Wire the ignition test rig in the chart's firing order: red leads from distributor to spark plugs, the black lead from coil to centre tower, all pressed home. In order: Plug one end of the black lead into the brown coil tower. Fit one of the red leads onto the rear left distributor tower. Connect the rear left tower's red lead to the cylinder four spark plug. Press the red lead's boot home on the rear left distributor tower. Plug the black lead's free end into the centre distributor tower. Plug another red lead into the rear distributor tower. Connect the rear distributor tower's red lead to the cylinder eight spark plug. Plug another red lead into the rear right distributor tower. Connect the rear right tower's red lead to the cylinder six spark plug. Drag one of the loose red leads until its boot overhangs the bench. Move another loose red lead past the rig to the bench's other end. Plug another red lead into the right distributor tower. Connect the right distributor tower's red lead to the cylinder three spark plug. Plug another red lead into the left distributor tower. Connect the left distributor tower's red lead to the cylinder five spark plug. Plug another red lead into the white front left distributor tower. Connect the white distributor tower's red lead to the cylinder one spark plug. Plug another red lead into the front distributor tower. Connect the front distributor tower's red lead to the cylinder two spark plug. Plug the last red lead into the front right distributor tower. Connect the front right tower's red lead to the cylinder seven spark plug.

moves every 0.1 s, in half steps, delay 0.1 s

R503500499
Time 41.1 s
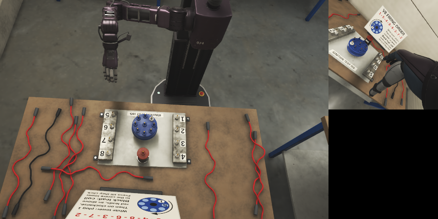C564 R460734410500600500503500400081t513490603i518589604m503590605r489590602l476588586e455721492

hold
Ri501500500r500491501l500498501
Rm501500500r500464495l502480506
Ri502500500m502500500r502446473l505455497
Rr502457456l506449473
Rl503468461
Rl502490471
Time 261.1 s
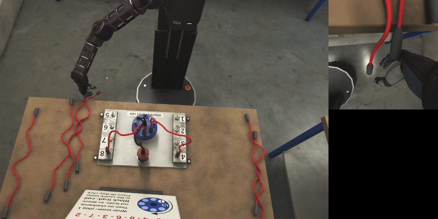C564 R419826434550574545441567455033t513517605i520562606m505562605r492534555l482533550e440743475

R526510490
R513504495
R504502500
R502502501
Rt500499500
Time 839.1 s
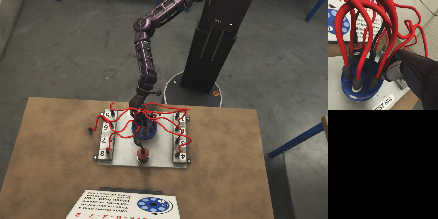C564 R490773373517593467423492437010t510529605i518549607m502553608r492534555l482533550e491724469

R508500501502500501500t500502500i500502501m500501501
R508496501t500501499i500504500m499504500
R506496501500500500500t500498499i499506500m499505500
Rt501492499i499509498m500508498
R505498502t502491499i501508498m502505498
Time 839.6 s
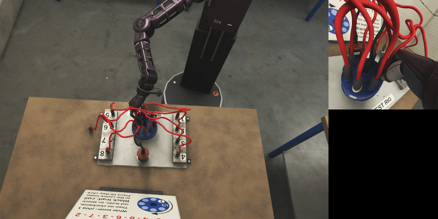C564 R490773373517593468423492437016t510527605i517554608m501557608r492534555l482533550e491724469

Ri502506496m503500498
Rt503492500i502500498m503497499
Rt503493500m502497499
Rt504493500i501498500
Rt504493501i502499500
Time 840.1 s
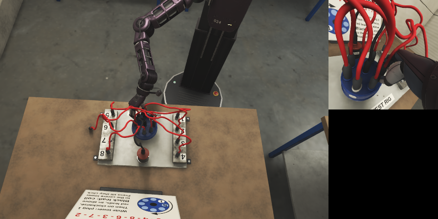C564 R490773373517593468423492437022t511523603i519558605m505558606r492534555l482533550e491724469

R504496500503500499500i502499501
R498494499512500497500t503493502
R494492499519500493500t503494502
R496494498516500494500t503495502
R500496500i500501500
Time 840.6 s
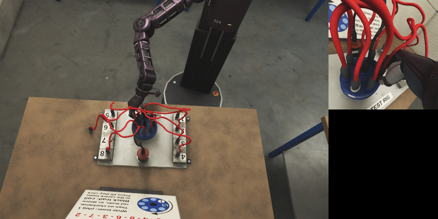C564 R489773374519595474423498437025t513519604i521556606m505558605r492534555l482533550e492722467

Rt502498501
Rt502499500
Ri500502500
Rt501500500
Rt501501500i499502500
Rt500505500i497497500m498497500
Rt501519499i497493500m498491501
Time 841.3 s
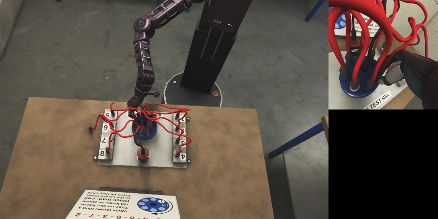C564 R488773374520595477423501437025t514519605i520557605m505558605r492534555l482533550e492722466

Rt501519499
Rt501511499i500495500m500491499
Rt500512497m501489497
Rt500514495m501487496
Rt498513495m501489496
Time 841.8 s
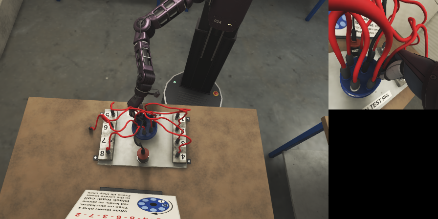C564 R489772374520595477422501437011t515528606i518553606m503551607r492534555l482533550e492722466

Rt497513495
Rt496515494
Rt496518493m500490496
hold
hold
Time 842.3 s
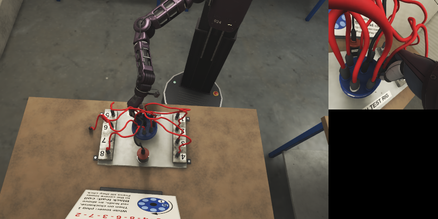C564 R488772374520595477422501437010t514528605i518552606m503551608r492534555l482533550e492722466

R504498502494500504500
R505498504489500506500
R505504502489498504500
R505510502e498502505
R506516501e501500498
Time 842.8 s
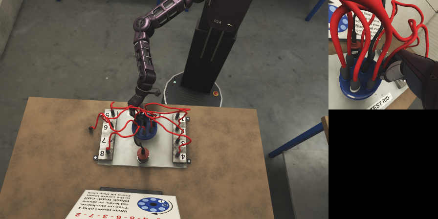C564 R489773374518594471423495437010t513529605i518553606m502551608r492534555l482533550e491723468

R507522499500500500500
R507522499
hold
hold
hold
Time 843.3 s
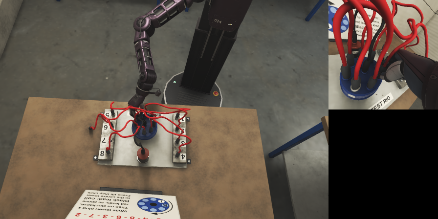C564 R489773374517594470423494437010t514530605i518554607m502552608r492534555l482533550e491723468

R504508500
R504498500
R504494500t495504500
R504492500t494506499
Rt494509498
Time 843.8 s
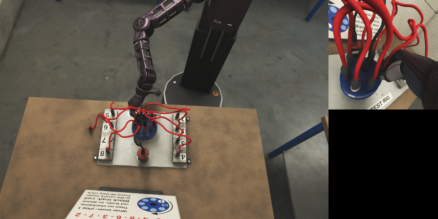C564 R489773374518594471423495437011t513529606i518553607m502552608r492534555l482533550e491722468

Rt495514496
R506496501t496518494
Rt497520492
hold
hold
